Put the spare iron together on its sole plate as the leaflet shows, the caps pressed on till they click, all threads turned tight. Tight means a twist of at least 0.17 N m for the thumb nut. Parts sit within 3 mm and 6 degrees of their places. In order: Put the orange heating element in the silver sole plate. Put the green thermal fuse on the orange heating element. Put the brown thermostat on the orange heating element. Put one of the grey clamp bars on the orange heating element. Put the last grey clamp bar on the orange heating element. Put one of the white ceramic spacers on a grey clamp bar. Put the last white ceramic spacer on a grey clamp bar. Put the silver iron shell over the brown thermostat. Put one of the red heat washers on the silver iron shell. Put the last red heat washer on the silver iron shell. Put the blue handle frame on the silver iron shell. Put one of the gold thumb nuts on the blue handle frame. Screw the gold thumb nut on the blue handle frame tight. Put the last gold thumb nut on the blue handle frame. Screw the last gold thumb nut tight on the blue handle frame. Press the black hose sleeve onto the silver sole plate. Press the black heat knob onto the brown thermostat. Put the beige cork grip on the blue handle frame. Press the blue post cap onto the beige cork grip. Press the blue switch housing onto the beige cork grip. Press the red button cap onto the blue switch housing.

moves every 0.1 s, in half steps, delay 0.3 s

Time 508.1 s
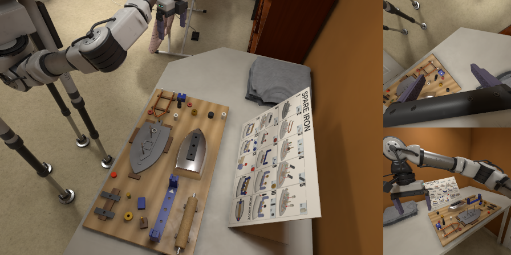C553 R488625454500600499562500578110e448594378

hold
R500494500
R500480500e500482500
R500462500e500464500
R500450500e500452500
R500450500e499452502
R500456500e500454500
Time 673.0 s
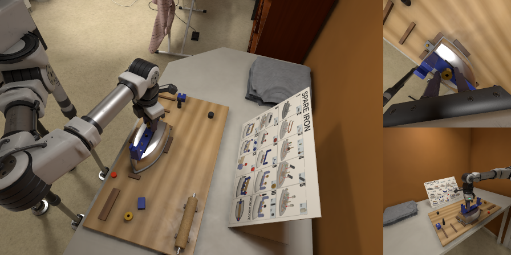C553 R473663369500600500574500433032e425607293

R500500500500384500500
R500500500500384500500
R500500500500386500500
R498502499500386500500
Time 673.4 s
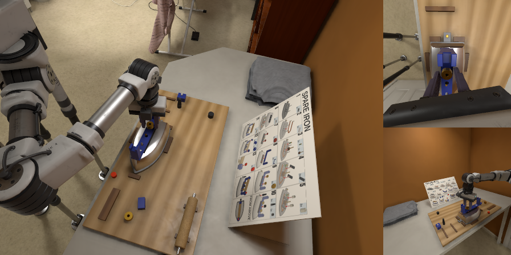C553 R473663369500600500600500508032e426612293

R500502500500384500500e502502501
R500500500500384500500e497488498
R500498500500384500500
R498500499500384500500
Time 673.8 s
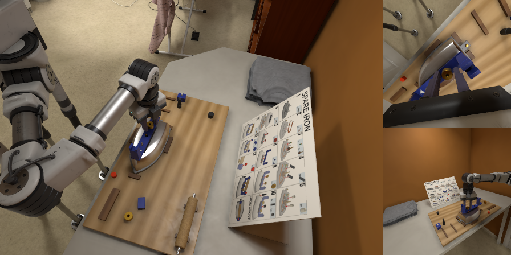C553 R473664370499600500563500578032e426617293

R500502500500384500500
R500500500500384500500
R500500500500392500500
R500500500500430500500
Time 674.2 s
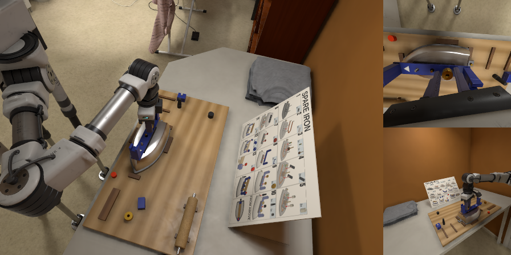C553 R473664369499600500487500599032e426617293

R500500500500472500500
hold
R500500500500500500482
hold
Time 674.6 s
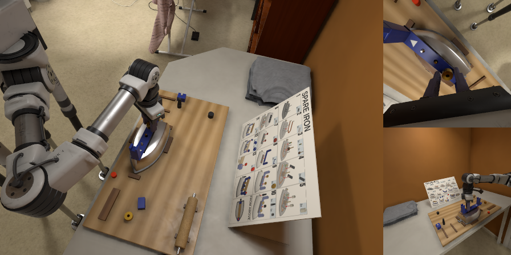C553 R473664369499600500432499573032e427620293

hold
hold
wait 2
R501500498500508500500
R501500498500546500500
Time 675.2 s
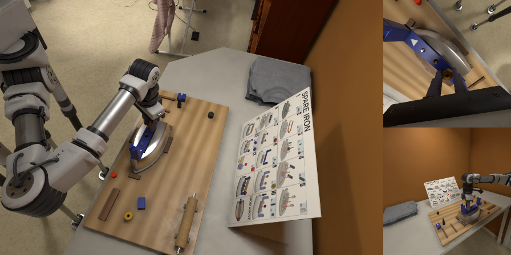C553 R473664370499600500431499573024e427620293

R501500498500588500500
R501500498500610500500
R501500498499616502500
R501500498499618502500
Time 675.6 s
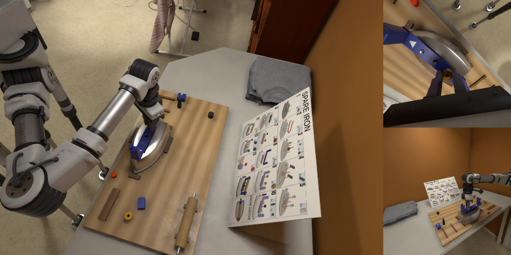C553 R473664370499600500440499580024e427619293

R501500498500618500500
R501500498498618499500e496482499
R501500498498618499500
R501500498498618499500
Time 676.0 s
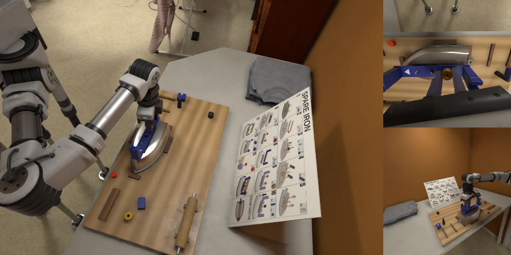C553 R473664370499600500515500599023e426615293

R501500498500616500500
R501500498499616502500
R501498498499616502500
R501498498499618502500
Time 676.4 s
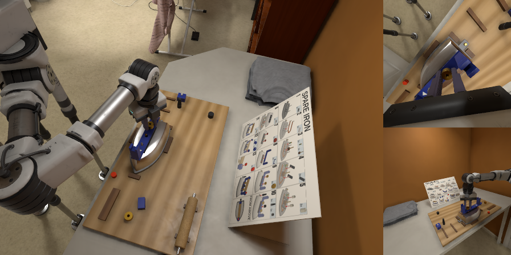C553 R473664370499600500583500556022e425611293

R501498498499618502500
R501498498499618502500
R501498498499616502500
R501498498499616502500e498470506
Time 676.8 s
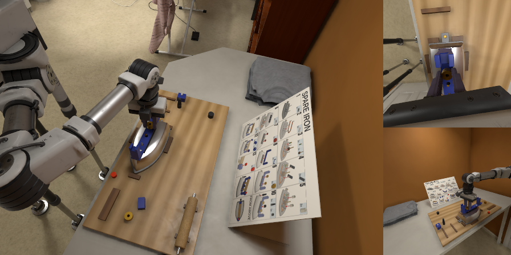C553 R473664370499600501598501479022e424605293

R501498498499618502500
R500498500497618500500
R500498500497616500500
R500498500499616502500
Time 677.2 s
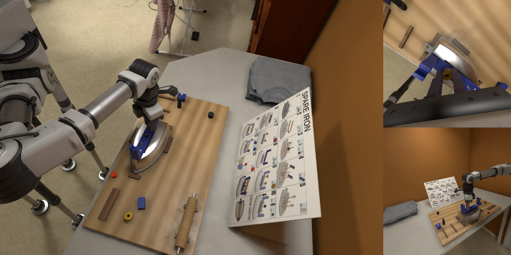C553 R473664370499600500551501414022e423598294

R500498500500616500500e499496502
R500498500499616502500e501506498
R500498500499616502490
R500498500499616502500e502496501
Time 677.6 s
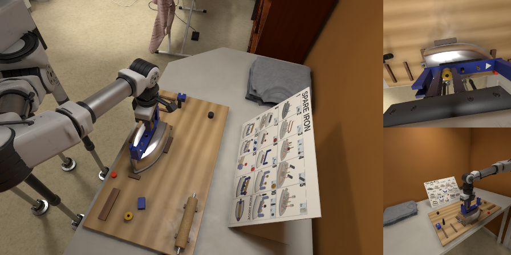C553 R473664370499600500472500404022e422591296

R500498500499618502500e504502501
R500498500499616502500
R500498500499608502500
R500498500499572502500e498480506
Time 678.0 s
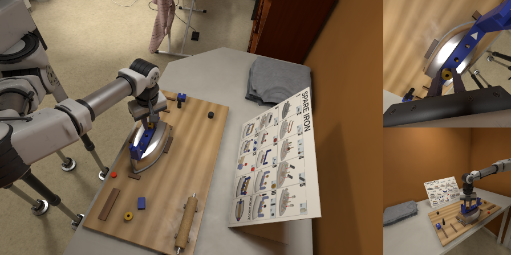C553 R473664369499600500411499455022e422590296

hold
hold
hold
hold
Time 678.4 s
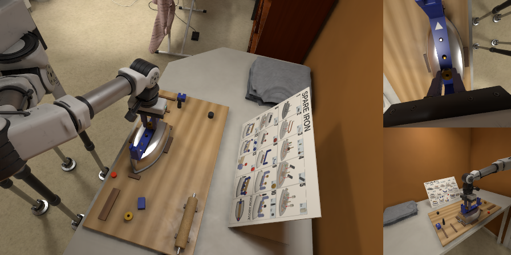C553 R473664369499600500403499523022e422587297

hold
R500498500500500500510
hold
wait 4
R500500500500476500500
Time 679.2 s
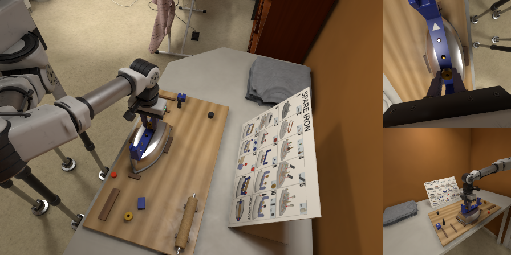C553 R473664369499600500403499526031e422587297

R500500500500432500500
R500500500500398500500
R500500500500386500500
R500500500500384500500
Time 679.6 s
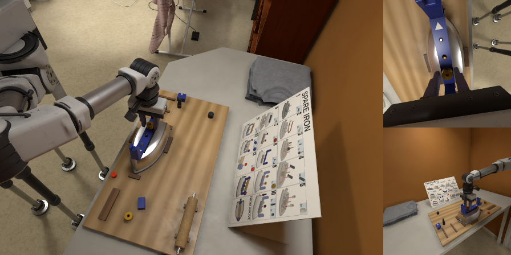C553 R473663369499600500401499514032e422588297

R500500500500384500500
R500500500500384500500e508538493
R500500500500384500500
R500500500500384500500
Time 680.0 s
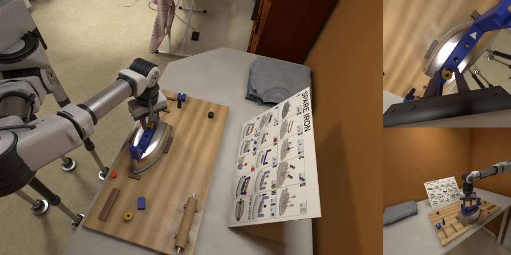C553 R473663369499600500421499439032e423594295

R500500500500384500500
R500502500500384500500
R500502500500382500500
R500500500501382498500e502538494
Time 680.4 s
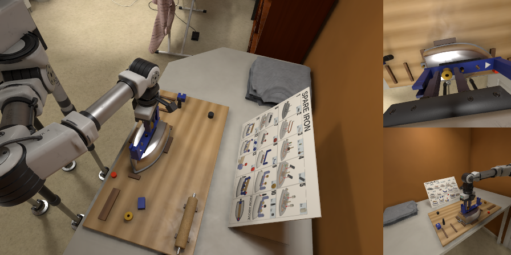C553 R473663370499600500490499400032e424601294

R500498500501384498500
R500500500500384500500
R500502500500384500500
R500500500500384500500
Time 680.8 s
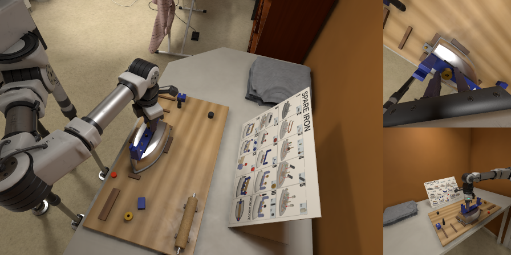C553 R473663370500600500567500425032e425608293

R498500499500384500500
R500500500500384500500
R500500500500384500500e508530503
R500500500500384500500
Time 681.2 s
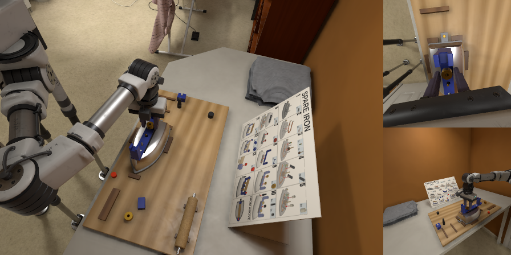C553 R473663369500600500600500497032e426613293

R500500500500384500500e498490499
R500500500500384500500
R500500500500384500500
R500502500500384500500
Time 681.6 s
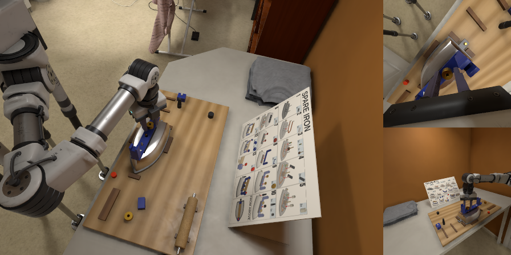C553 R473664370499600500570500571032e427618293

R501500498500384500500e500498500
R500500500500384500500e497474500
R500498500500384500500
R500498500500408500500
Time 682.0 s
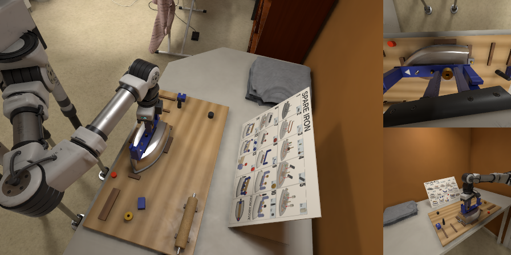C553 R473664369499600500496500600032e427618293

R500500500500450500500
hold
hold
R500500500500502500482
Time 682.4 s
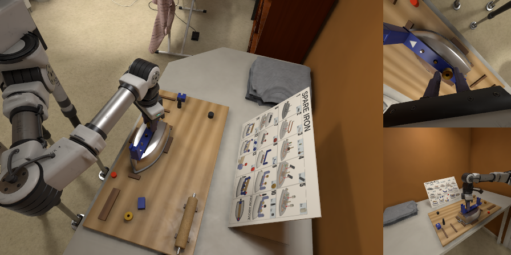C553 R473663370499600500432499573032e427616293

hold
hold
hold
hold
